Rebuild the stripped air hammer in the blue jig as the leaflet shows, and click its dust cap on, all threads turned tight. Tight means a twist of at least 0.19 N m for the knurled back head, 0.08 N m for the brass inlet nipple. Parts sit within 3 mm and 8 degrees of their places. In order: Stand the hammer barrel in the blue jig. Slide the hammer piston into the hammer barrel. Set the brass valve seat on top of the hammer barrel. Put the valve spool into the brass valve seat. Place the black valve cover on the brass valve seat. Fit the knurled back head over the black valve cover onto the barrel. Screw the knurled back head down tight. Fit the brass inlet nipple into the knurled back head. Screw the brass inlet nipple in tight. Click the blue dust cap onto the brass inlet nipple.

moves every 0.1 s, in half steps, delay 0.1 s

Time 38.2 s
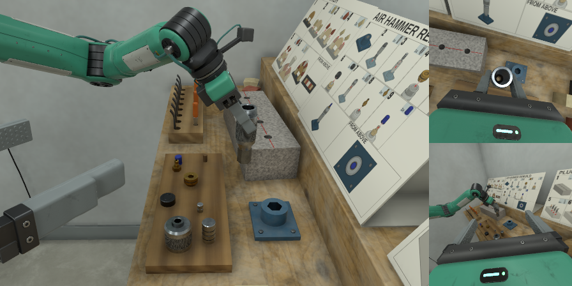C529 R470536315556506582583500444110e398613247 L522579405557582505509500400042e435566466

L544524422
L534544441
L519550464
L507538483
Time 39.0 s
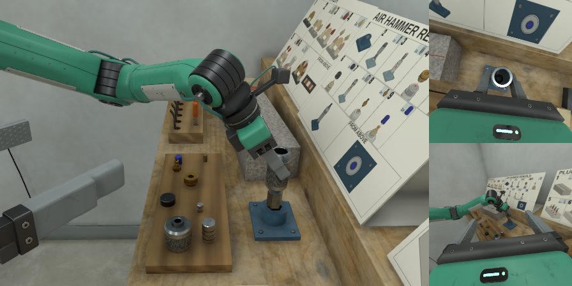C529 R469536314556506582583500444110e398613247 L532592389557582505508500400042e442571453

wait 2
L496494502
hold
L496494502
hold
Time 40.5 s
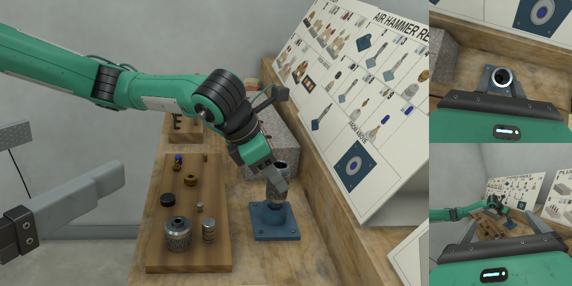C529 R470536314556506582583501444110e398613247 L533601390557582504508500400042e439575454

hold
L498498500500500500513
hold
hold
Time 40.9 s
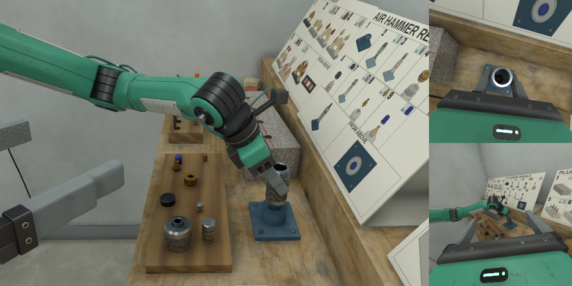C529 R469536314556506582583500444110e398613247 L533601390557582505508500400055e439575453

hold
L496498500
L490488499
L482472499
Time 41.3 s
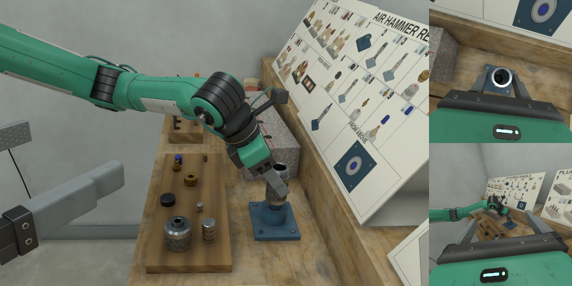C529 R470536314556506582583501444110e398613247 L533600390557582505508500400055e439574454

L468452496
L455442493500502500495
L442456482500512500500
L432480471500522500500
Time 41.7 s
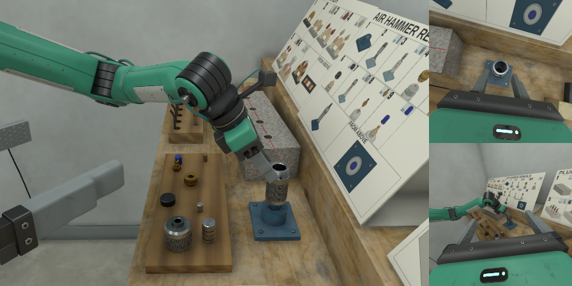C529 R469536314556506582583500444110e398613247 L524591388558582503505500400050e438572457

L425504460500532500500
L424520454500536500494
L424528452500538500500
L428532453500538500500
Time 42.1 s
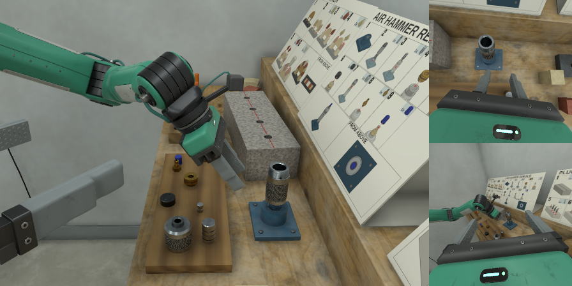C529 R469536314556506582583500444110e398613247 L508594378557581488480500402044e433575462

L437538461500534500500
L449546468500530500500
L468544480500522500500
L485534491498512502500
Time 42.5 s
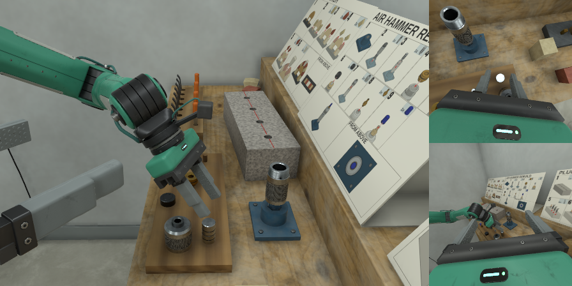C529 R469536314556506582583500444110e398613247 L498603371553581477459500409044e427579465

L494520498
L498506500500502500500
hold
hold
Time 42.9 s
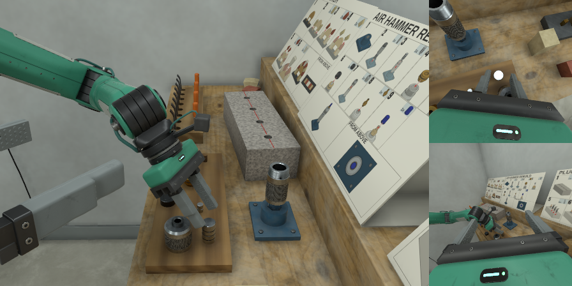C529 R469536314556506582583500444110e398613247 L497605371552582475457500410044e426580465

L504504502
L508514501
L508520499
L506518498
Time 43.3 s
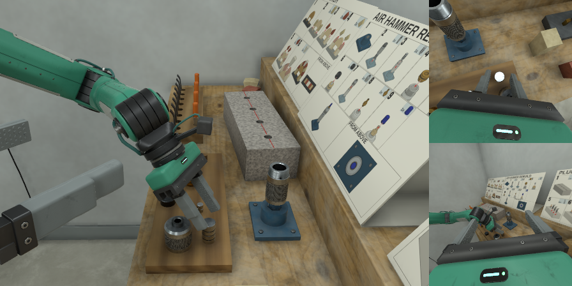C529 R469536314556506582583500444110e398613247 L499608371552582475457500410044e426580465

L502510498
hold
hold
hold
L498500500500500500460
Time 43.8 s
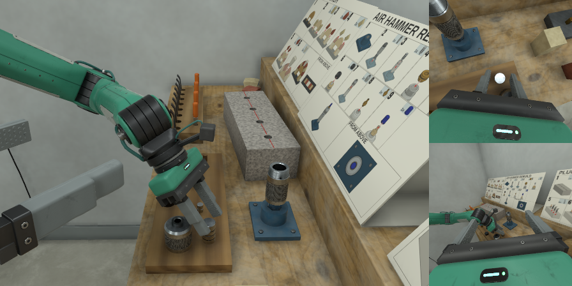C529 R469536314556506582583500444110e398613247 L499610371552581475457500410044e425581464

L498500500500500500460
L498498500500500500465
hold
L498490500
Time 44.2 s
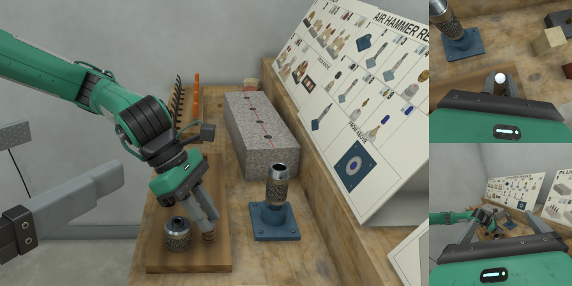C529 R469536314556506582583500444110e398613247 L499610371552582475457500410024e425581464

L498476500
L502454502
L508430505500498498500
L521414512500494498500
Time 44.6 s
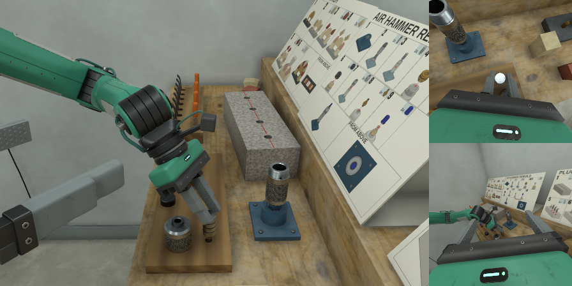C529 R469536314556506582583500444110e398613247 L500601372553581475458500409024e428578465

L536410521500492500500
L552410528500490500500
L561412533500490500500
L565422535500488500500
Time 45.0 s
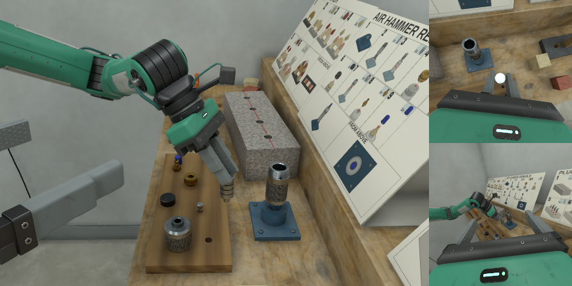C529 R470536314556506582583500444110e398613247 L511583377554582479464500407024e435569463

L571436539500488500500
L573458541500490498500
L571478541498492498500
L561496535500494498500
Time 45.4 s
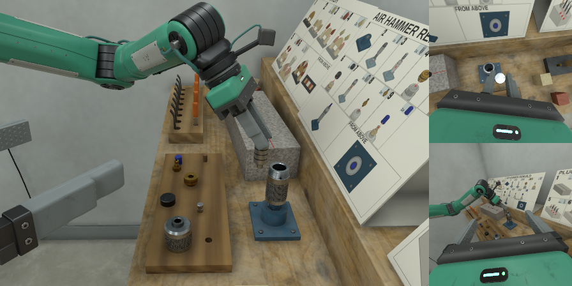C529 R469536314556506582583501444110e398613247 L527574386555582483471499404024e441563462

L544502525500496498500
L523504514
L506500506
hold
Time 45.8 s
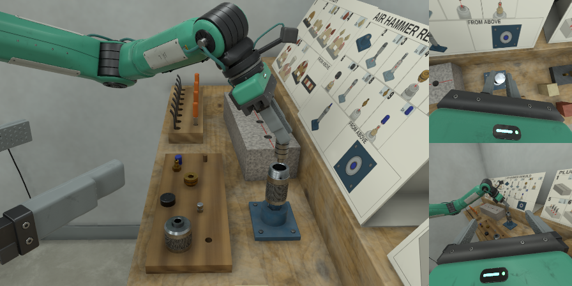C529 R469536314556506582583500444110e398613247 L533575390556581484472500404024e441562461

hold
L498498500
L498502500
L496512500
L496522500500500502500
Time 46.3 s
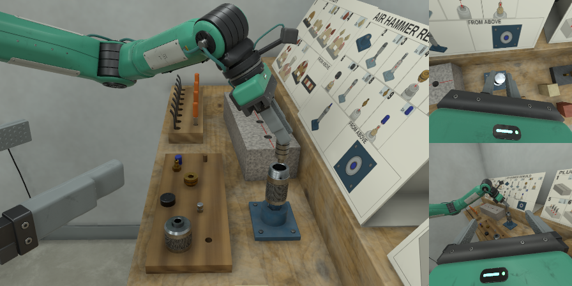C529 R469536314556506582583500444110e398613247 L533577389556581484472500404024e441563461

L496530500
L498536500
L498540500
L498536500
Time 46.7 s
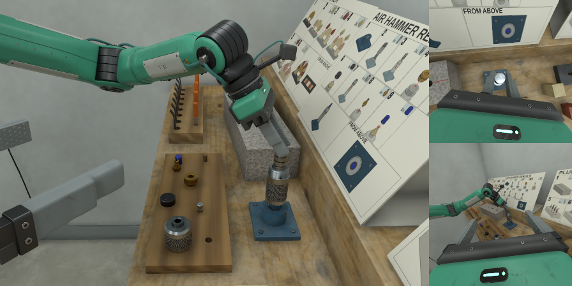C529 R469536314556506582583500444110e398613247 L533585389555582484472499404024e439566461

L498526500
L496516500
hold
L498498500
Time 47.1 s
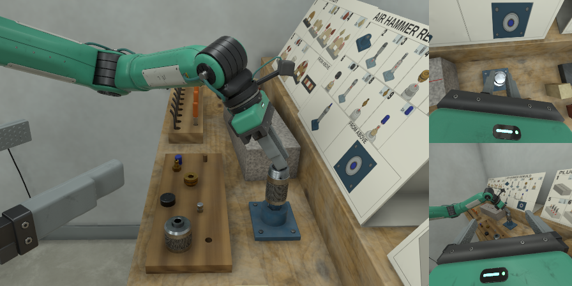C529 R469536314556506582583500444110e398613247 L533589389555582484472499404024e438568461

L498496500
hold
L498496500502500498513
hold
L498498500500500500500
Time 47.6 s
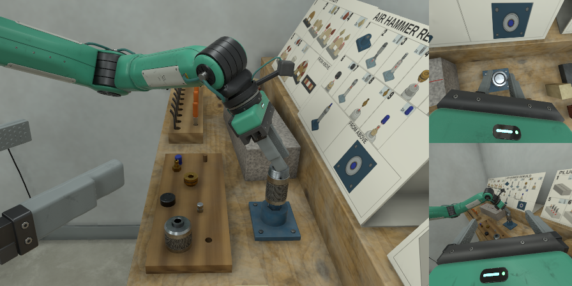C529 R469536314556506582583500444110e398613247 L533589390556581484472500404037e438568461

L498500500
L494494500
L488482501
L475472508500498500504
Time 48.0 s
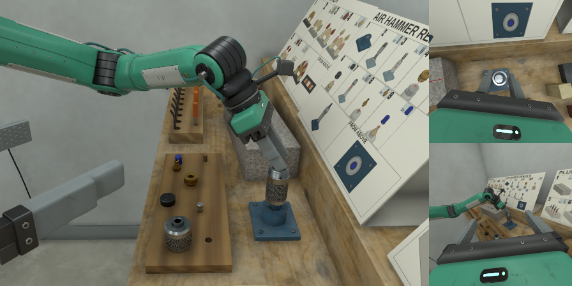C529 R470536314556506582583501444110e398613247 L532588390556582484472500404037e438567462

L459468517
L442484528500496500500
L429510542500494502500
L421532548500492502506
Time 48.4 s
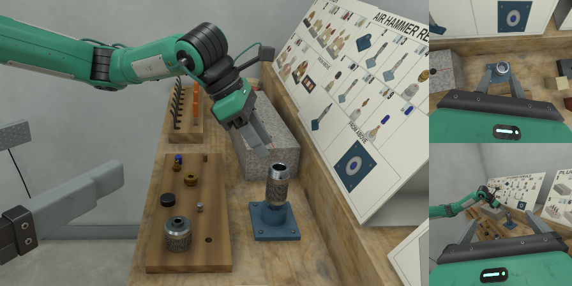C529 R469536314556506582583500444110e398613247 L521585395556582486475500403041e431567470

L420540550500490502500
L418544550500490502500
L418544550500490502500e426498558
L420546550502490502505
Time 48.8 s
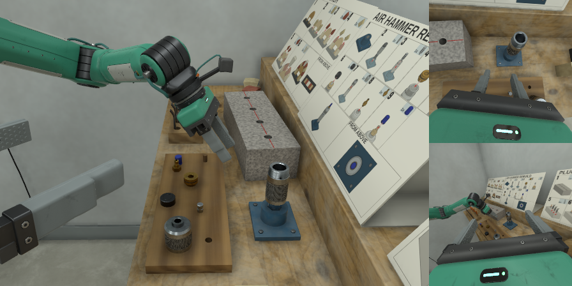C529 R469536315556506582583500444110e398613247 L504594406556582490482499402047e416569482

L421548548502492502500
L431550543500492502500
L446554534500492502500
L463550521500494502500
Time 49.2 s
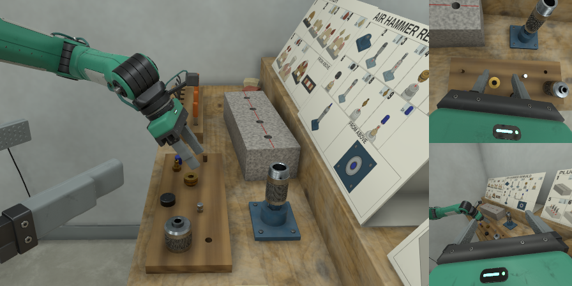C529 R469536315556506582583500444110e398613247 L490605415556583493489500401052e401567491

L481540509500496500500
L494524502
L498510500
hold
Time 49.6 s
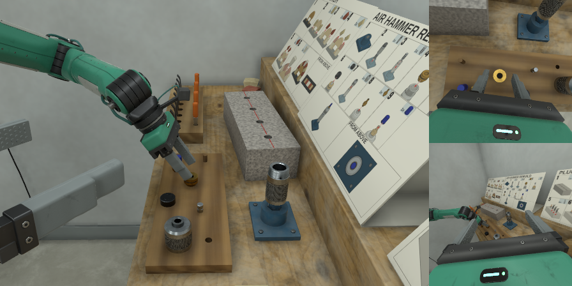C529 R470536315556506582583500444110e398613247 L487611416556583494490499400052e398569491

hold
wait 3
L500498498
hold
hold
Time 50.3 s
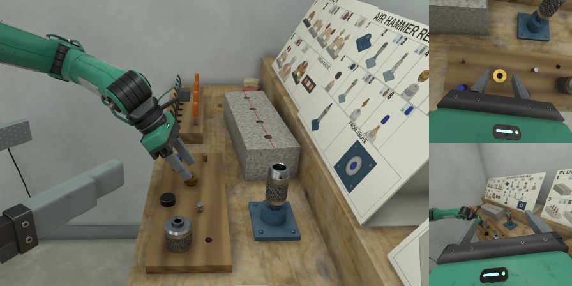C529 R469536315556506582583500444110e398613247 L488611416556583494490500400052e398569491

hold
L502508498
L506518498
L506522498
L504520500
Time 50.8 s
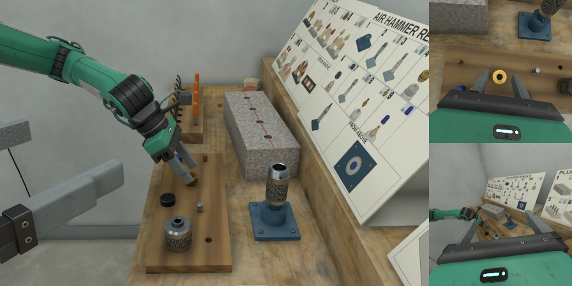C529 R469536315556506582583500444110e398613247 L489614416556583494490500400052e398570490

L500512500
hold
hold
L498498498502500502460
L498498498502500502460
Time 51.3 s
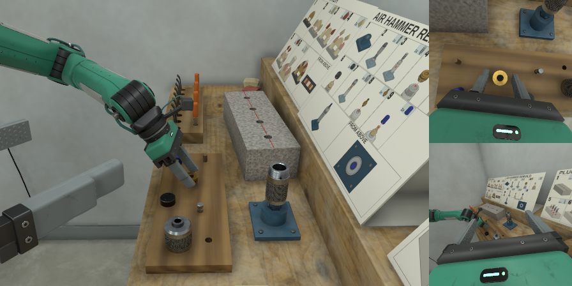C529 R469536315556506582583500444110e398613247 L489616416556583494490499400052e398571490

L500498498500500500460
L498498500500500498490
L498496500500500500490
L498486500500500500490
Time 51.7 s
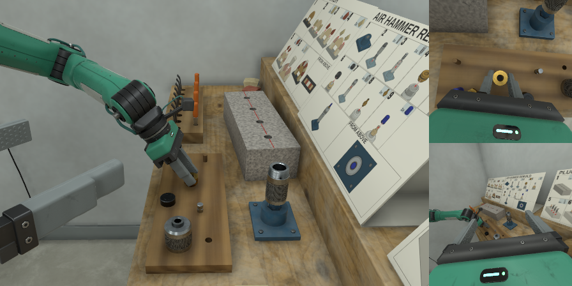C529 R469536315556506582583500444110e398613247 L489616416555583495490500400032e398571490

L502468498
L506446494
L515428487500502500500
L536422475500504500500e553488482
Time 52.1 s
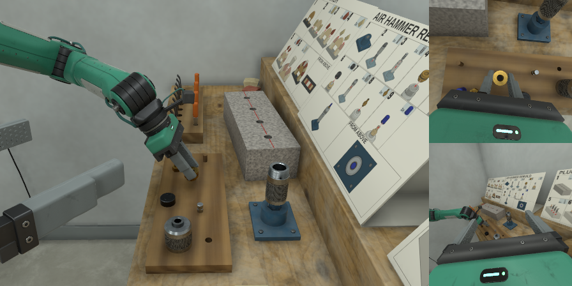C529 R469536315556506582583500444110e398613247 L490608416555583494490500401032e402569490

L555426464500508500500e570492469
L569434453500510500500e579498456
L574438450500510500500
L574440450500510498500
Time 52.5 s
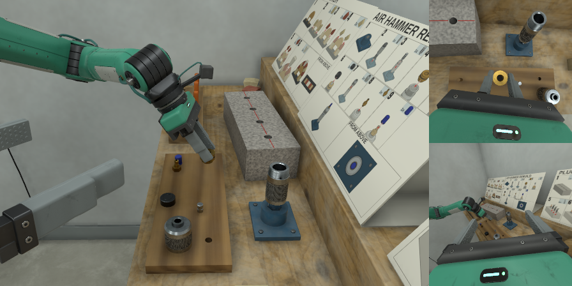C529 R470536315556506582583500444110e398613247 L503594408554584491484500401032e418568481

L574444450498510498500
L574456450498510498500
L574470450500510500500
L571488455500508500500
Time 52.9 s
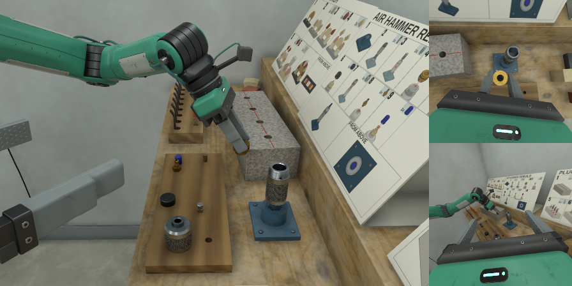C529 R469536315556506582583500444110e398613247 L520584398554583487477499403032e433566469

L563500459500506498500
L546506468500504498500
L531504480500502498500
L513500491
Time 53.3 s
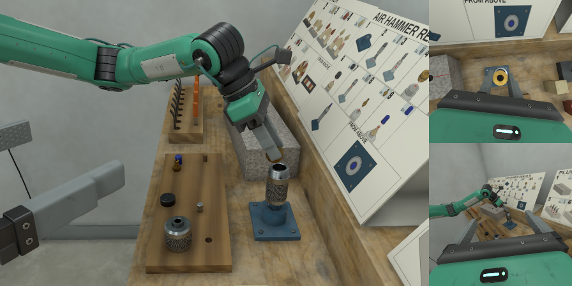C529 R470536314556506582583501444110e398613247 L532585390553584485473500404032e440565460

hold
hold
hold
hold
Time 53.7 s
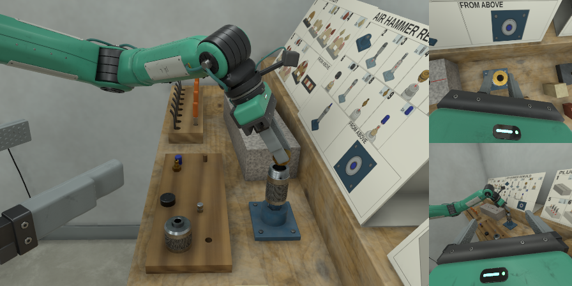C529 R469536314556506582583500444110e398613247 L533585389553583485473500404032e440565460

L498500500
hold
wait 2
L496506502
L496516502500502500500
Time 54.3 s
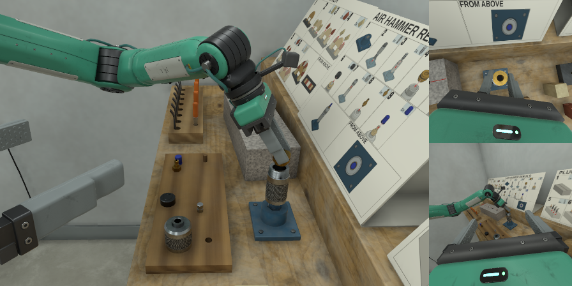C529 R469536314556506582583500444110e398613247 L533586389553583485473500404032e440566460

L496520500
L498516500
L498508500
hold
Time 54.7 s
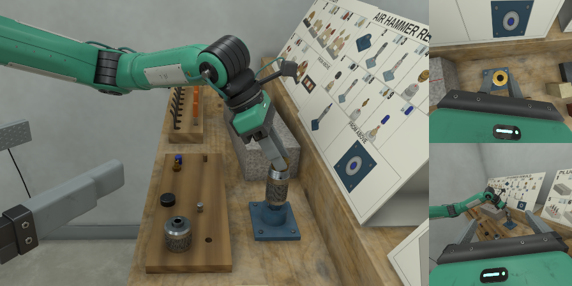C529 R469536314556506582583500444110e398613247 L533589389553583484472500404032e439567461

hold
L498502500500500500514
hold
hold
hold
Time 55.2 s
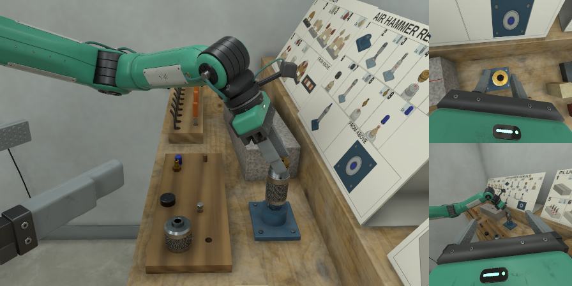C529 R470536314556506582583501444110e398613247 L533590390553583484472500404046e439567461

L496494500
L490486501
L482476503
L466470507
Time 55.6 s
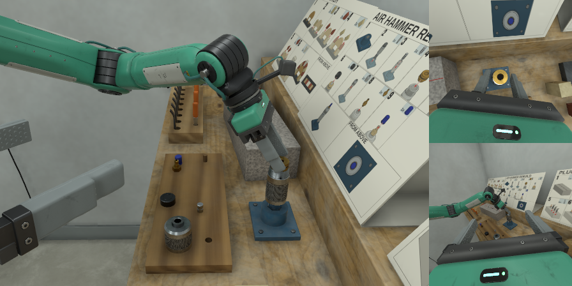C529 R469536314556506582583500444110e398613247 L532587390553583484472500404046e439566462

L450476508500500500491
L432502507
L418532506
L412550505
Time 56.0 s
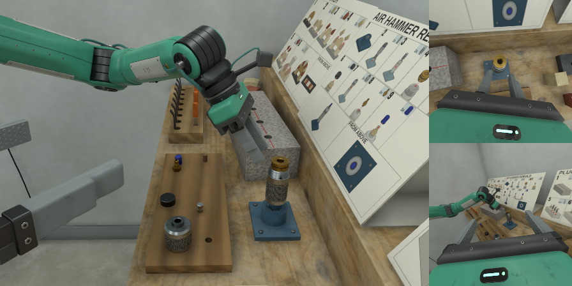C529 R469536314556506582583500444110e398613247 L518588391553583484472500404037e432568469

L412556503500500498495
L414560503
L418560502500502500500
L432562503
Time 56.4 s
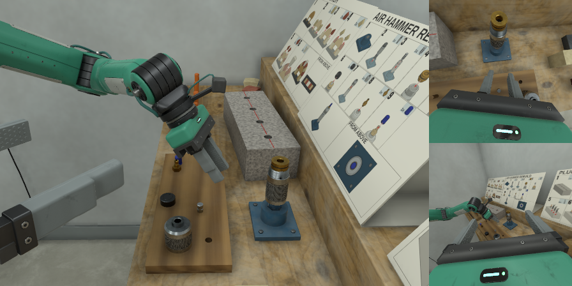C529 R469536314556506582583500444110e398613247 L500600392554583484472500404032e419574476

L450562502
L470550500
L486534501
L496518500
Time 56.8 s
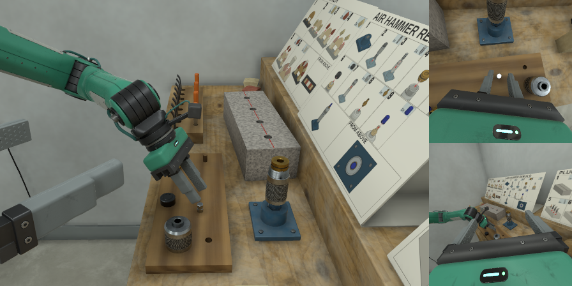C529 R469536315556506582583500444110e398613247 L493611392554583483471500404032e413578478

hold
hold
hold
L504504500500500498500
L508514497
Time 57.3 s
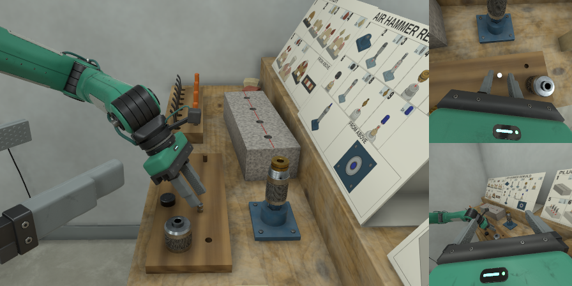C529 R469536315556506582583500444110e398613247 L493612392554582483471500404032e412578478

L506520498
L504518498
L502510500
L500502500
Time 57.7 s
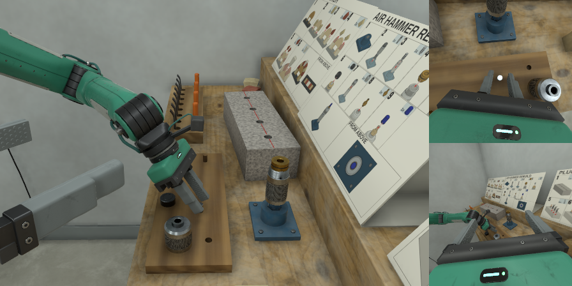C529 R469536315556506582583500444110e398613247 L495616392554582483471500404032e412580477

hold
hold
L498498500500500500468
hold
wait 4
